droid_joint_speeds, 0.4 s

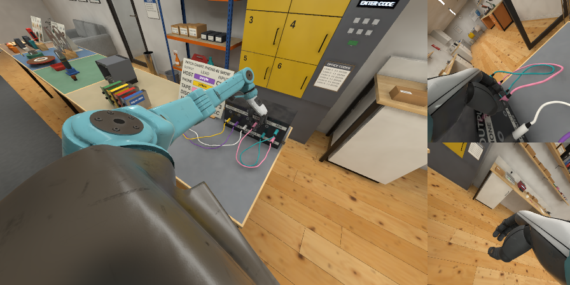R joints 107 90 -98 122 72 -63 36, 427 -403 1123, 0 0 -100, 100 0 0, 24, tips 15 27 124, 23 66 125, 7 67 125. L joints 62 37 -29 41 81 -89 -83, 556 381 987, 0 0 -100, -31 95 0, 7, tips 16 -36 124, 24 -58 125, 6 -58 125. Torso joints 395. Base. Head 55 48. Camera 85 64 1449, 39 54 -75, 82 -58 0

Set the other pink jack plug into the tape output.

[0.00, 0.01, 0.00, 0.01, 0.00, 0.00, 0.00, 0.74, 0.000, 0.000, 0.000, 0.000, 0.000, 0.000, 0.000, 0.000, 0.000, -0.07, 0.04, 0.02, 0.14, 0.02, 0.00, 0.07, 0.86, -0.001, 0.054, 0.018, 0.005, -0.032, 0.010, 0.003, -0.029, 0.011, 0.000, 0.000, 0.000, 0.000, 0.00, 0.00]
